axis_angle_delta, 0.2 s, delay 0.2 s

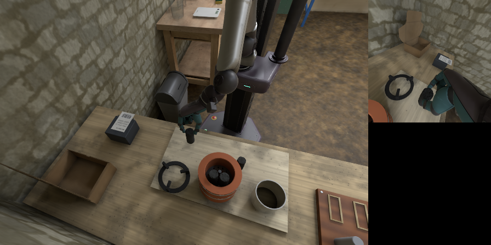R 538 5 1014, 30 11 -95, 35 -94 0, 16, tips 15 24 124, 15 67 126, 7 44 63, -10 41 57, -22 41 51. Camera 832 246 1600, -44 -39 -81, -55 83 -10

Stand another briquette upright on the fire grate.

position: 2.2 9.5 4.5; rotation: -0.57 0.82 0.00 0.1; gripper: 0.2; thumb: 0.1 1.5 -0.4; index: 0.2 -1.5 -0.4; middle: 0.0 0.1 0.0; ring: -0.1 0.3 -0.2; little: 0.0 0.0 0.0
